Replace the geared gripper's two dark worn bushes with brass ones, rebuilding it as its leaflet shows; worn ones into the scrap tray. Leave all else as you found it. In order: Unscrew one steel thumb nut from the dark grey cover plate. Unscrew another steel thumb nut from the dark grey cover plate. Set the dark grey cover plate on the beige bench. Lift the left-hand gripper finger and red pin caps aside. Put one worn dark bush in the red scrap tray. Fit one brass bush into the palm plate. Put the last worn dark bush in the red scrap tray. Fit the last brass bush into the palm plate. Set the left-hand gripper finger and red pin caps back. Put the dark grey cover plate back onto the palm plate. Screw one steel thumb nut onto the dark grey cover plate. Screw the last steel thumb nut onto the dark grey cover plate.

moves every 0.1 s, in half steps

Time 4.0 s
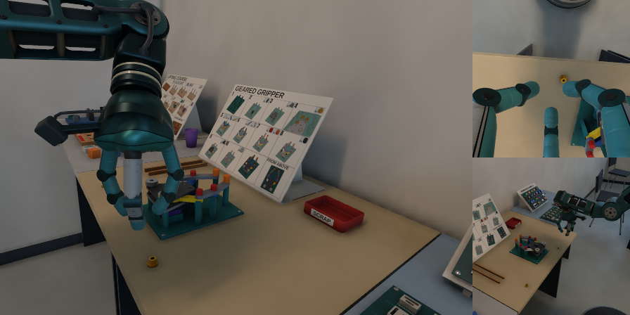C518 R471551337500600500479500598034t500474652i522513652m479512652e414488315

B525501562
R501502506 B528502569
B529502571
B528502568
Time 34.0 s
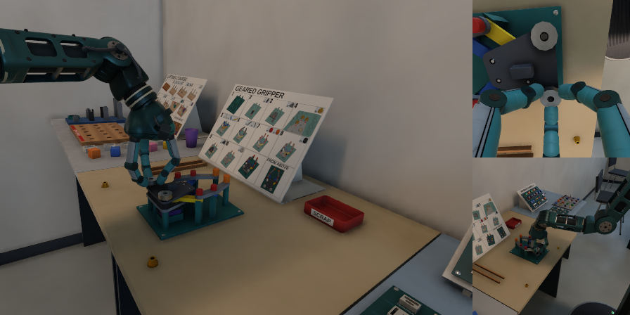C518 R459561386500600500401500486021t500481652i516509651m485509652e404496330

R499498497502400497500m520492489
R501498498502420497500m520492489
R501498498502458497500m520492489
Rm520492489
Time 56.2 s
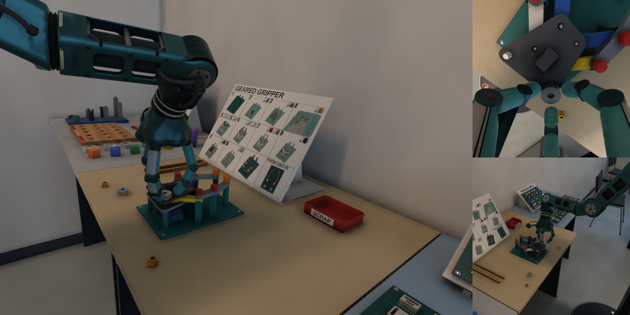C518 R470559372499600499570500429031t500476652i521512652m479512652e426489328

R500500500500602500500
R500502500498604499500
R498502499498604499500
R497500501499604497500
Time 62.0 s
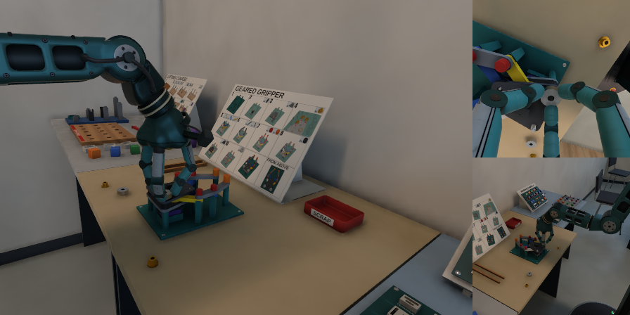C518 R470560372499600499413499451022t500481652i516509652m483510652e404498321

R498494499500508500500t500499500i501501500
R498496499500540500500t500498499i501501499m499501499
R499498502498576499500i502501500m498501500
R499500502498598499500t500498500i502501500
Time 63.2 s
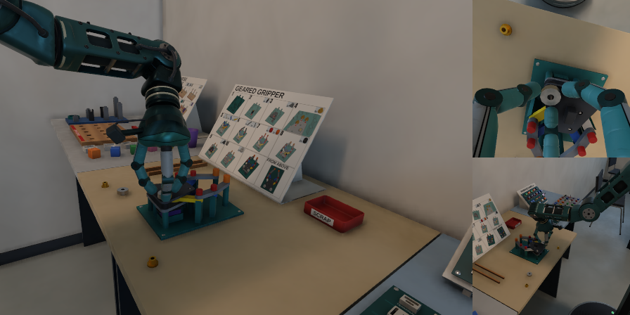C518 R470560372500600500476500597031t500476652i521512652m480512652e421486343

R501500498499606502500m499500500
R503500499499606502500m500500501
R502498501500608500500
R500498500500608500500
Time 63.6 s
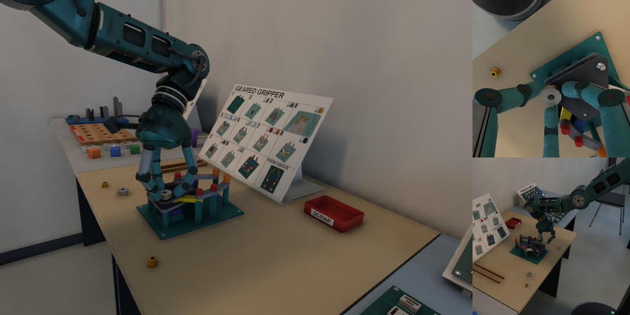C518 R470560372500600499552501586032t500476652i521512652m479512653e433476347

R499500497500608500500
R501500498500608500500
R501500498500606500500
R501500498500606500500
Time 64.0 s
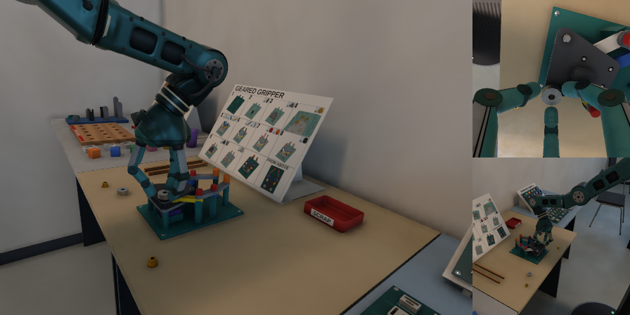C518 R470560372499600499597501524032t500476652i521512652m479512653e437477342

R500500500500606500500
R500500500501608498500
R500500500499608497500
R499500497498608499500
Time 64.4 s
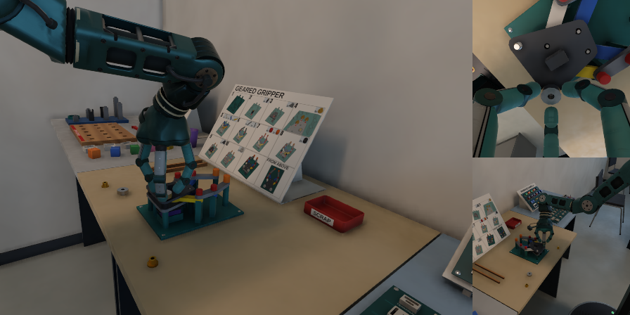C518 R470559372500600499586500448032t500476652i521512652m479512653e430486332

R498500499500606500500
R498502499501606498500
R498502499499608497500
R498500499499608497500
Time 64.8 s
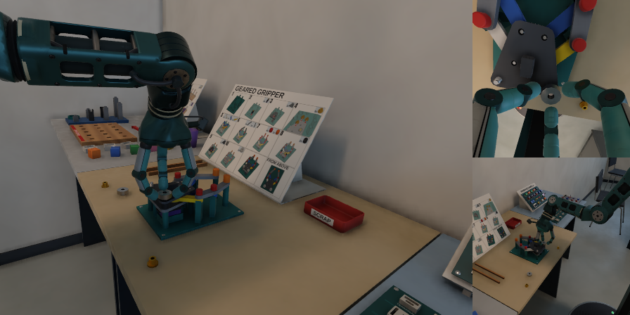C518 R470560371499600499524499403032t500476652i521512652m479512653e417494324

R498500499499606497500
R500500500499604497500
R499502502499602497500
R499504502499580497500
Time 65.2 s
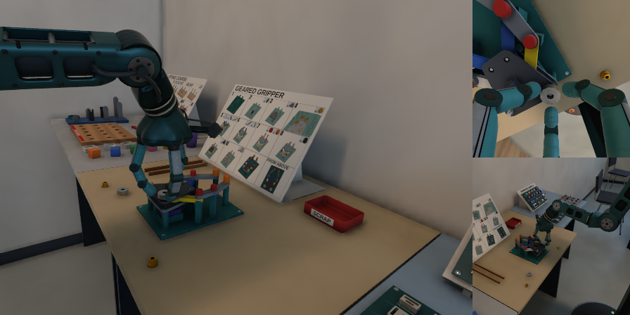C518 R470560371499600499450499413032t500476652i521512652m479512653e407498320

R499508502501552498500
R500508500500526500500
hold
hold
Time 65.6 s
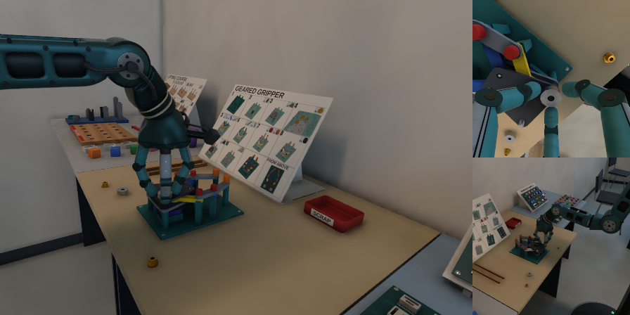C518 R470561372499600500430499428032t500476652i521512652m479512653e405498320

hold
Rt500503500i497498500m504498500
R500498500500498500500t500504500i496498500m505497500
R500500500500496500500t500504500
R500500500500496500500t500502500i496498500m505497499
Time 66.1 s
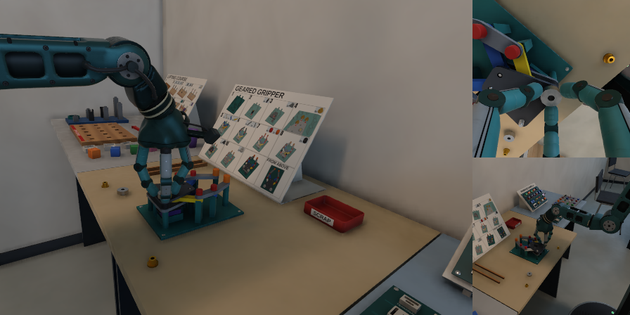C518 R470561372499600499432499427025t500479652i518511652m482510653e405498320

R500500500500496500500t500502499i497498499m504497498
R501500498500488500500t500508496i490494495m511494494
R499500497500456500500t500514494i483490491m518490490
R498500499499422502500t500515493i482490489m519489489
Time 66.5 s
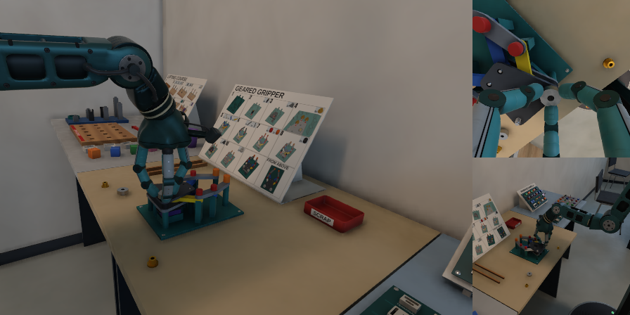C518 R470561371499600499443499418022t500480652i517510652m484509652e406498320

R500500500501402503500i483490490
R500500500502394501500m517490490
R501498498502392501500
R500498500502390501500
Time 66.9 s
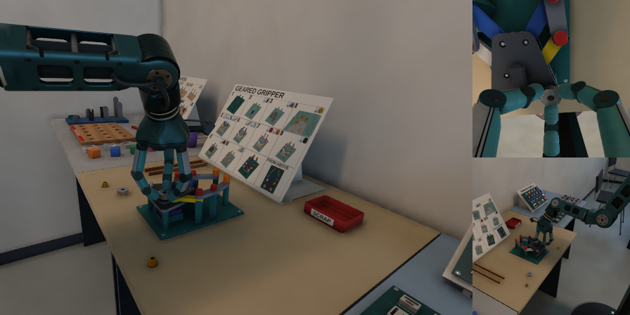C518 R470561371500600499514499401021t500480652i516509652m485509652e415495323

R502500501502390501500
R500498500501390503500
R500498500501392503500
R500498500501392503500
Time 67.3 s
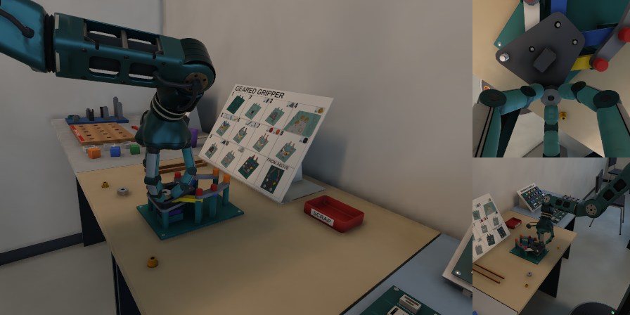C518 R470561371500600499580500441021t500480652i516509652m485509652e428487330

R500498500499392502500
R499498502500392500500
R497498501502392501500
R497498501501390503500
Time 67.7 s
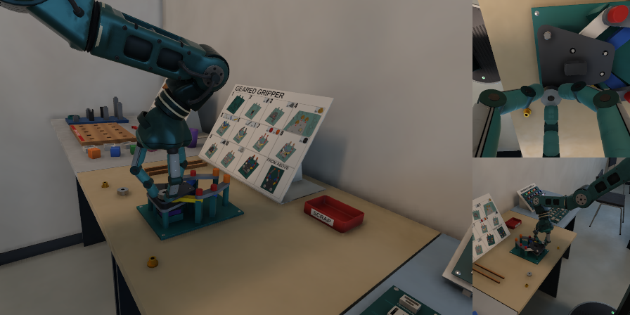C518 R470561372500600500599500515021t500481652i516510652m485509652e437478340

R498498499499390502500
R498498499500392500500
R497498501500392500500
R497500501500392500500i483489490
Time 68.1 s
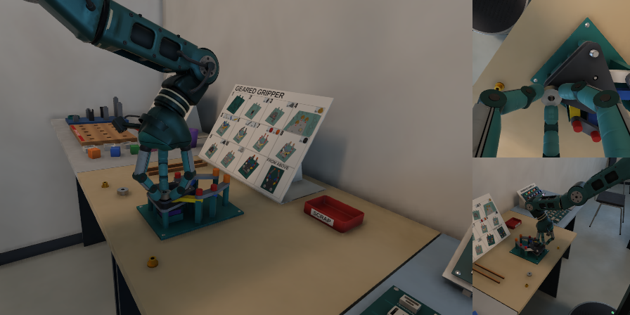C518 R470561372499600500558501581021t500481652i517510652m485509652e435475347

R498500499500390500500
R498500499501390498500
R498500499501390498500i483489490m517489490
R498500499501390498500i483489490
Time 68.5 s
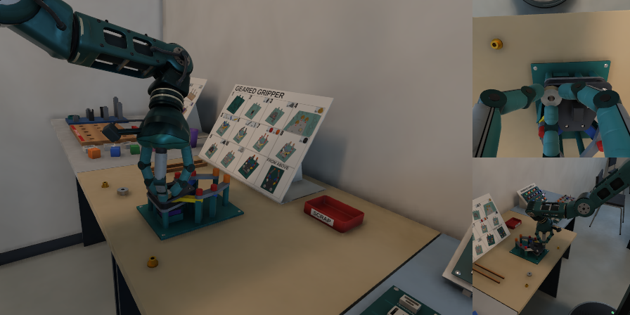C518 R470561372499600499483501598021t500481652i517510652m485509652e423484344

R498500499502390501500i483489490
R498498499502392501500i483489490
R499500497503390499500i483489490
R499500497504390498500i483489490m517489490
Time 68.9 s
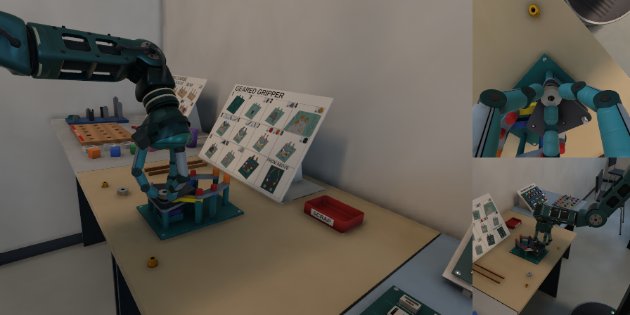C518 R470561372498600498418499557021t500481652i516509652m484509652e412493334

R497498498504390498500i483489490m517489490
R497498498503390499500i483489490m517489490
R499500497503394499500i484489490m517489490
R499500497504400501500i484489490m517489490
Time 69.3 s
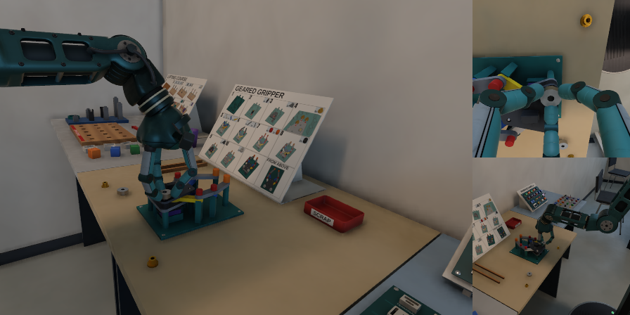C518 R470561372499600498402498482021t500481652i516509652m485509652e405497324

R501498498506426499500i484489490m517489490
R501498498504464498500i484489490m517489490
Ri484489490m517489490
Ri484489490m517489490
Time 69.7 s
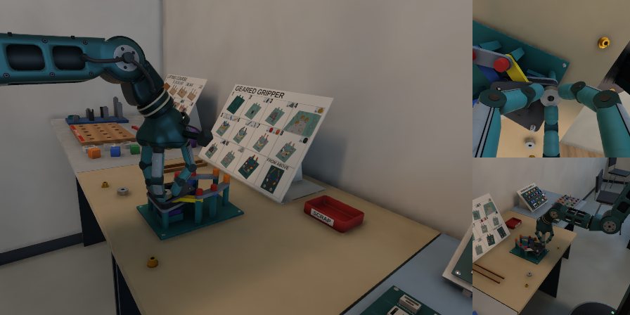C518 R470561372500600498414499450021t500481652i516509651m485509652e404498321

Rt500513494i485489491m516490491
Rt500506497i492495496m508495496
R500496500502502501500t500499500i500500501m501500500
R500494500i501500500m499500500
R500494500502504501500t500499500i501501500m499501500
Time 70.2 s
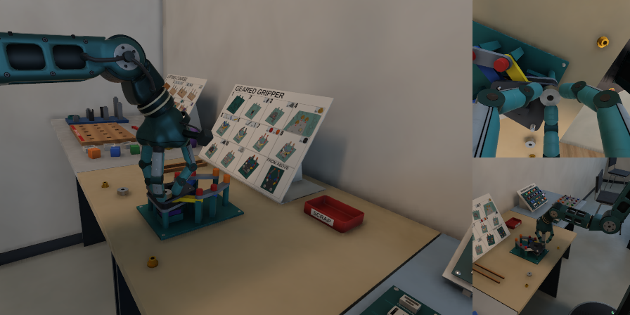C518 R470560371499600498413498450025t500478652i517510652m483510653e404498321

R500494500503528499500t500499499i502501499m499501499
R500496500501564498500t500499499m499501499
R499498502500592500500t500499500
R501500503498602499500
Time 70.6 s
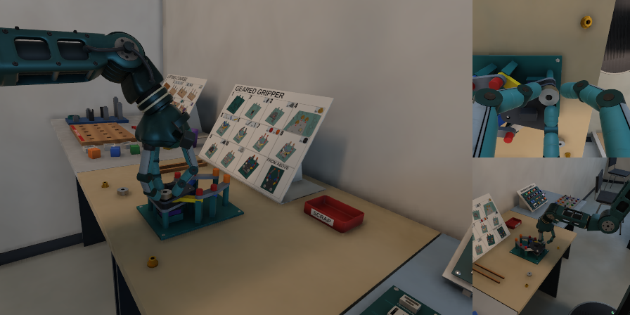C518 R470559371499600499400499498028t500477652i519511652m481511652e405497324

R502500504498606499500t500501500
R501500503498608499500t500501500i501500500m498501500
R502500501498608499500
R502500501498608499500t500499500
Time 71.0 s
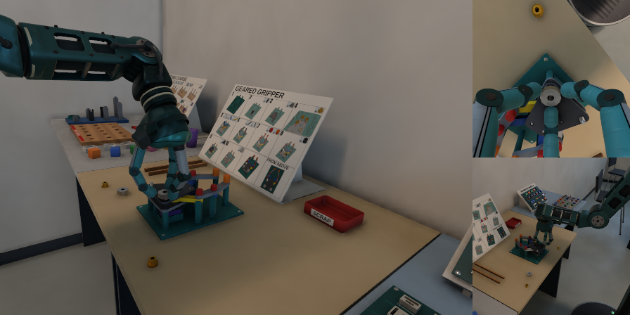C518 R470560371499600500427500569029t500478652i520511652m480512652e412493334

R500498500498608499500i501501501m499501501
R499498502498608499500t500499501
R500500500500606500500t500499501
R502500501499606502500
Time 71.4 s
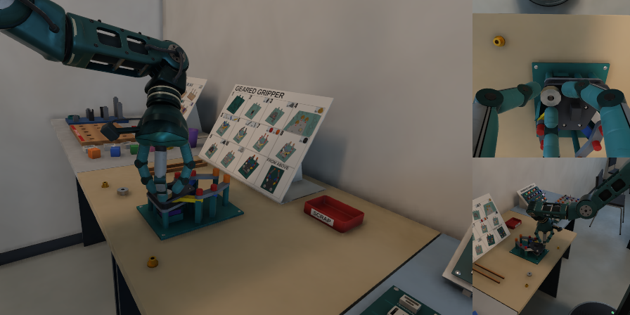C518 R470560371500600500497500600032t500476653i521512652m479512653e423485344

R502500501499608502500
R503498499500608500500
R501498498500608500500
R501498498500606500500
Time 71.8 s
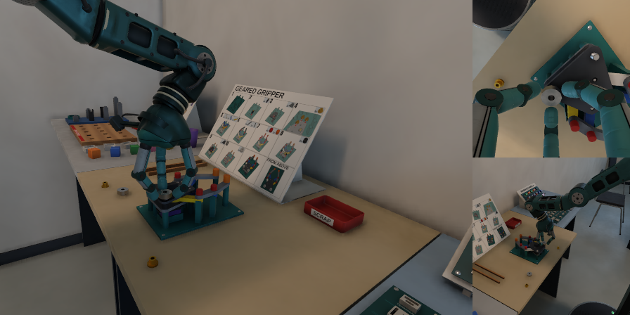C518 R470560372500600499569501572032t500476653i521512652m479512653e435475347

R500498500500606500500
R500500500500608500500
R501500498500608500500
R501502498500606500500
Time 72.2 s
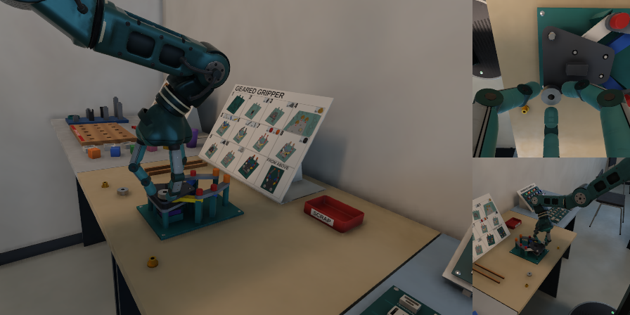C518 R470559372499600499599501512032t500476653i521512652m479512653e437478340

R499502497501606498500
R498500499501608498500
R498500499500608500500
R500500500498608499500
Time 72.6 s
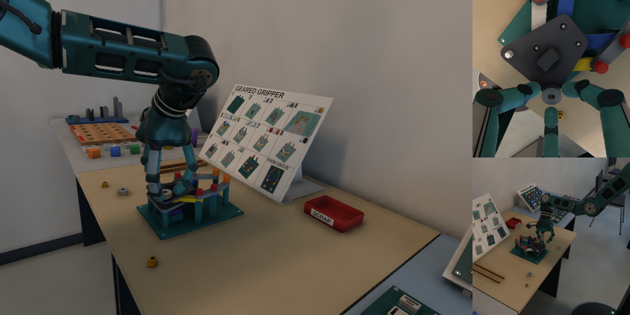C518 R470559372499600499573500431032t500476653i521512652m479512653e428487330

R498500499499606497500
R498500499499606497500
R498502499501608498500
R498502499501608498500
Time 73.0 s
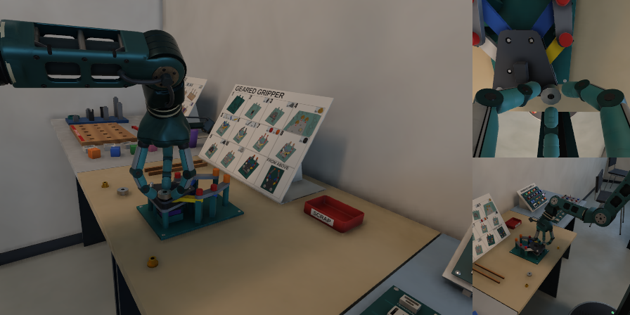C518 R470560371499600499502499400032t500476653i521512652m479512653e415495323

R498500499498606499500
R500500500498604499500
R501502503499590497500
R499506502499562497500
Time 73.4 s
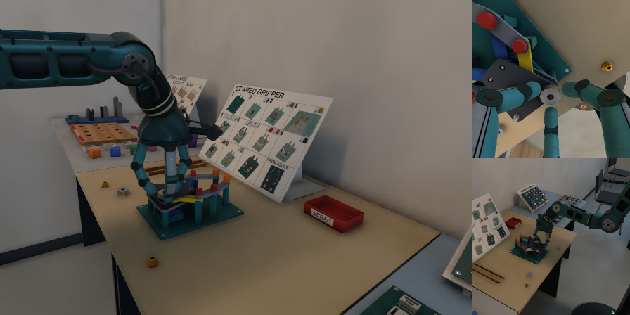C518 R470560372499600499438499421032t500476653i521512652m479512653e406498320

R499508502499536497500
hold
hold
hold
Rt500505500i496498500m504497500
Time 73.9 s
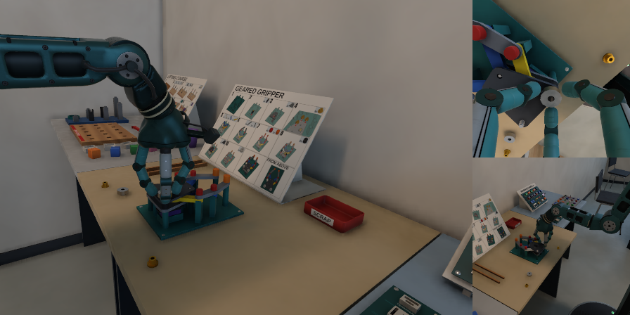C518 R470561372500600499430499428032t500476653i521512652m479512653e405498320

R498500499499498502500t500506500m505497500
R498500499501496503500t500506500i495497500m505497500
R501500498500496500500t500501500i495497500m505497500
R501502498500496500500t500505498i496498498m505497498
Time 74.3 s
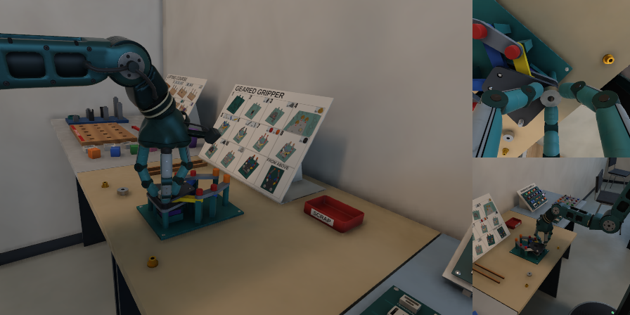C518 R470560371499600499432499427024t500479654i517510653m483510654e405498320

R498502499500488500500t500511495i489494494m512493493
R498502499500456500500t500516492i483490489m518489488
R498500499500422500500t500515493i484491491m516490490
R501500498501402503500t500516492i483490490m517490490
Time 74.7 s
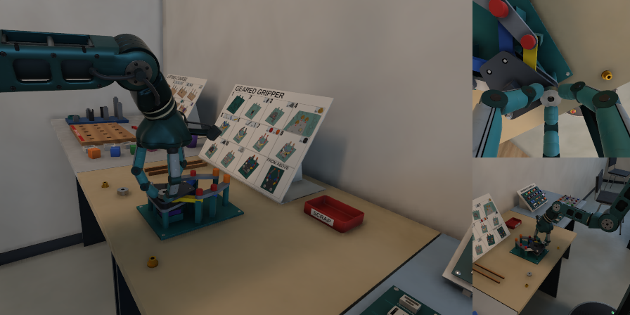C518 R470561372500600499465499406021t500481653i516509652m484509652e407498320

R501500498501394503500t500517492i482490490m518489490
R501498498502390501500
R500498500502390501500t500516492
R500500500501390503500
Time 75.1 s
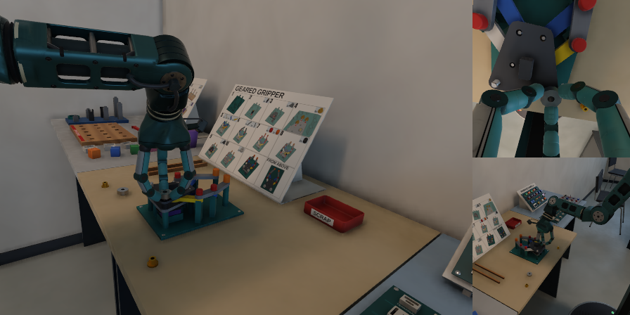C518 R470561371500600499542499409021t500481652i516509652m484509652e418494324

R500500500501390503500
R500498500501390503500
R500498500501392503500
R500498500501392503500
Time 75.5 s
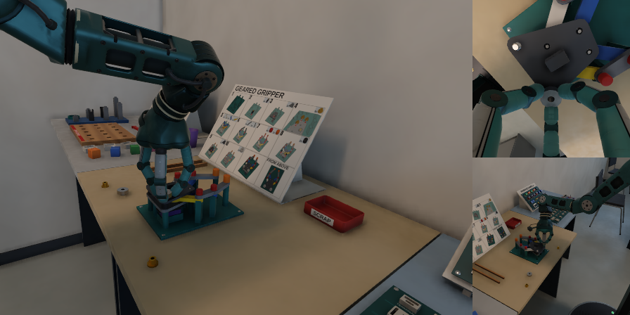C518 R470561371500600499594500466021t500481652i516509652m484509652e431485333

R498498499501392503500
R498498499500390500500
R498498499500392500500
R498498499499392502500
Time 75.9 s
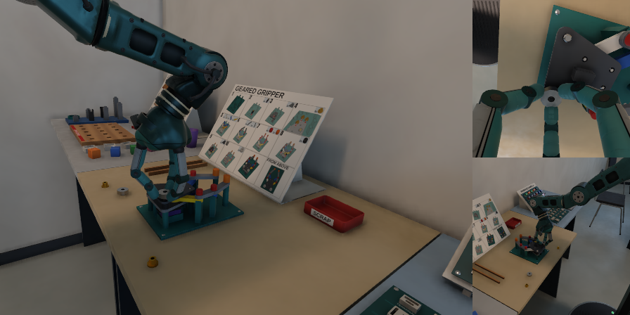C518 R470561372500600500590500544021t500481652i516509652m484509652e437476343

R498498499499392502500
R498498499500390500500
R498500499502390501500
R498500499500392500500
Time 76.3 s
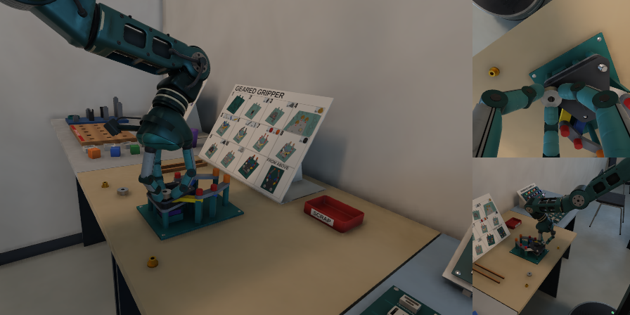C518 R470561372499600500531501595021t500481652i516509652m484509652e432477347

R498500499500392500500
R498500499500392500500
R498500499501392498500
R498500499503390499500
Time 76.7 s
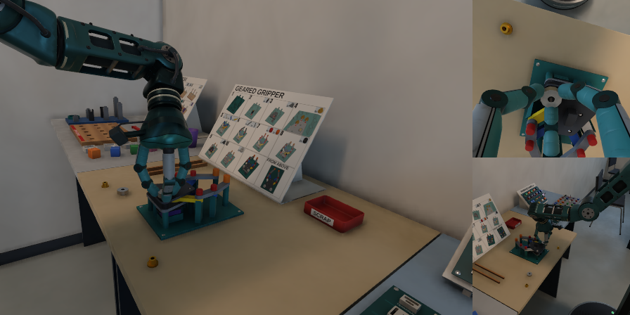C518 R470561372499600499455500589021t500481652i516509652m484509652e420487342

R498498499503390499500
R498500499503390499500
R498500499503390499500
R498500499503390499500
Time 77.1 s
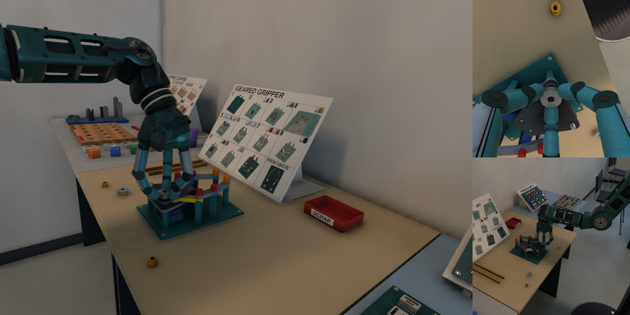C518 R470561372498600498405499530021t500481652i516509652m484509652e410494331

R498500499503392499500
R498498499503394499500
R499500497504398501500
R501498498504426501500
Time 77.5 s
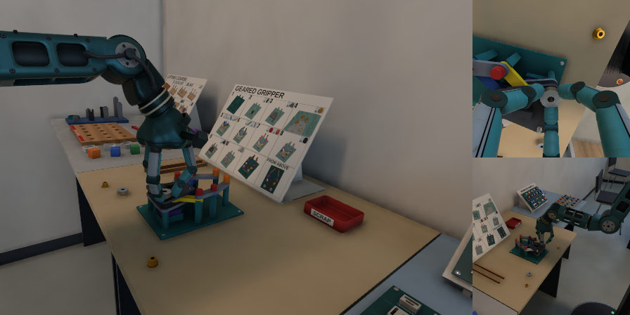C518 R470561372499600498410498457021t500481652i516509652m484509652e405498323

R501498498504466498500i483489490m518488489
hold
hold
Rt500511495i488492493m513492493
R498496499502502501500t500503499i496498498m504497498
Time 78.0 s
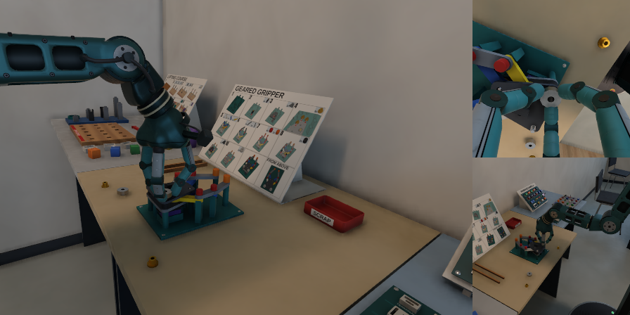C518 R470560372500600498413499450021t500481652i516509652m484509652e404498321

R498494499t500499500i501500500m499500500
R500494500502510501500t500499500i501501500
R500494500502542501500t500499500i502501500m499501500
R499496502503578499500t500499500i502501500m499501500
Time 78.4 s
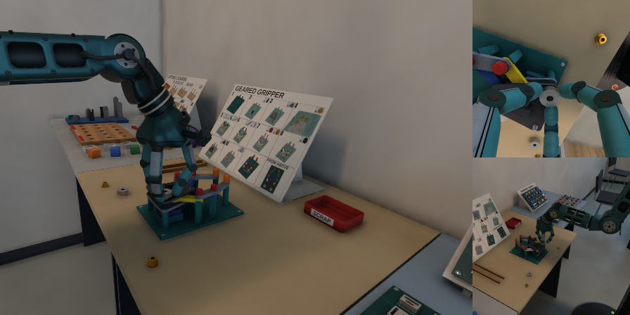C518 R470560371499600498408498461026t500478653i517510652m482511653e404498322

R499498502501598498500t500497499i503502500m498501499
R501500503498604499500
R502498504498608499500
R502498501498608499500t500501500m499501500
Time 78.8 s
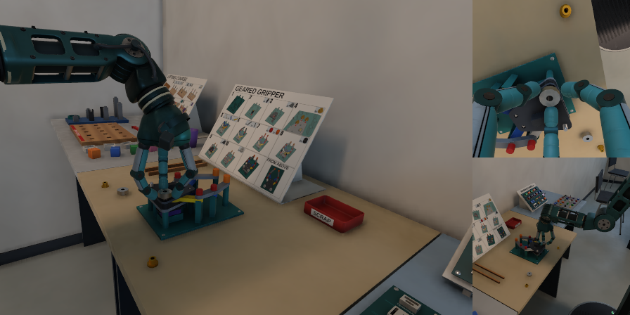C518 R470560371499600499403499524031t500475652i520512652m480511652e409495330

R502500501498608499500t500501500
R502500501498608499500
R501498503498608499500i501500500
R500498500499606502500
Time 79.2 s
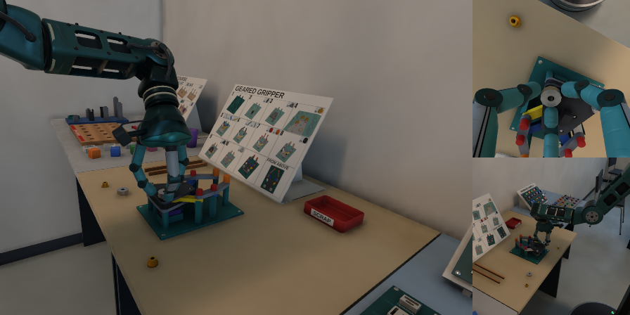C518 R470560371500600500458500591031t500476652i520512652m479512652e418488340

R500500500499606502500
R502500501499608502500
R503498499500608500500
R501498498500606500500
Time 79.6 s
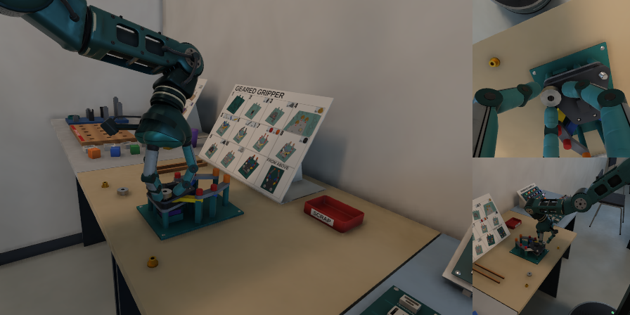C518 R470560372500600500534501594031t500476652i521512652m479512652e431478347

R500500500500606500500
R500498500500608500500
R501500498500608500500
R501500498500608500500
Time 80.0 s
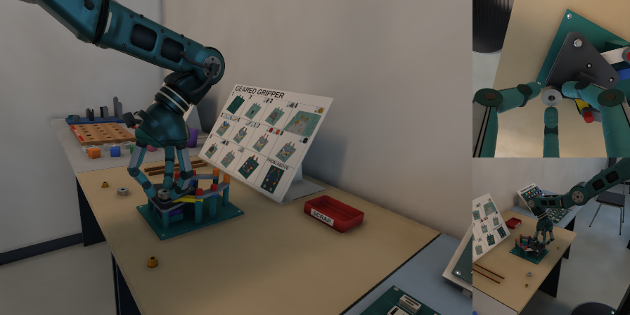C518 R470559372500600499590501543031t500476652i521512652m479512652e437476344

R501500498500608500500
R501500498500606500500
R500502500500606500500
R498500499500606500500
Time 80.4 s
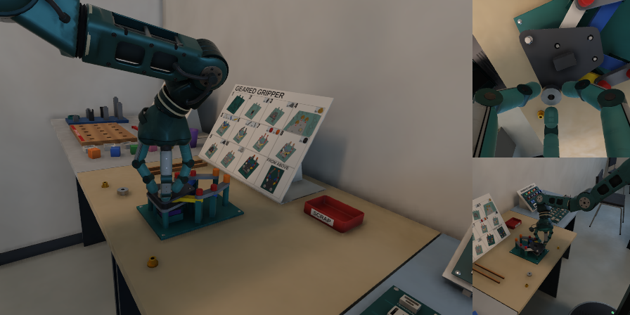C518 R470559371499600499597500476031t500476652i521512652m479512652e433483334

R498500499498608499500
R498500499499608497500
R498500499499606497500
R498502499501606498500
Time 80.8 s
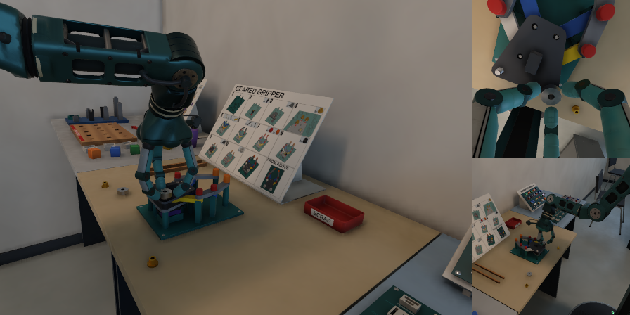C518 R470559371499600499551499414031t500476652i521512652m479512652e420492325

R500502500500608500500
R498502499498608499500
R498500499499604497500
R498500499499602497500
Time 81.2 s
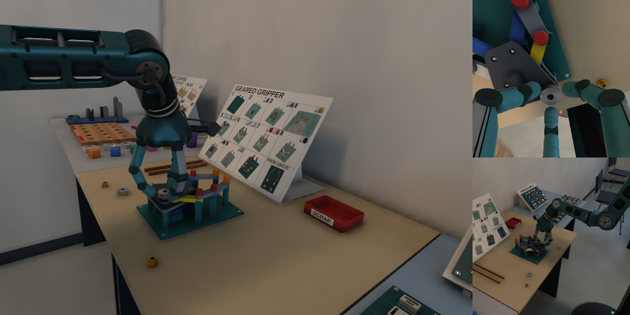C518 R470560371498600499467499406031t500476652i521512652m479512652e409497321

R499502502499580497500
R501506503499552497500
R500508500498526499500
hold
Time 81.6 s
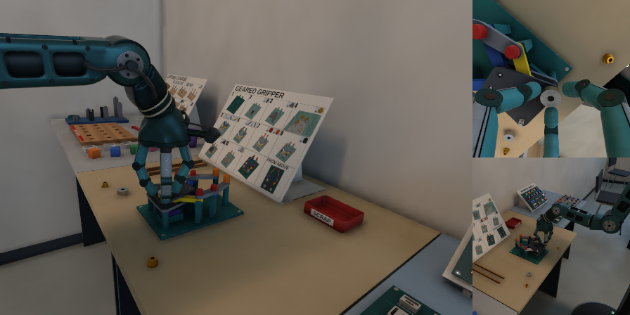C518 R470560371499600500431499428031t500476652i521512652m479512652e405498320

hold
hold
R500500500500498500500t500503500i497498500m503498500
Rt500504500i496498500m504498500
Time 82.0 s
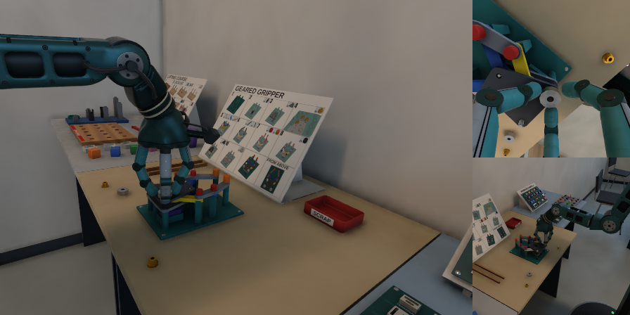C518 R470561371499600499431499428028t500478652i520511652m481511652e405498320

R500500500500496500500t500504500i496498500m504498500
Rt500499500i496498500m504498500
R500500500500496500500t500499500i496498500m501499500
R500500500500488500500t500504498i496498498m504498498
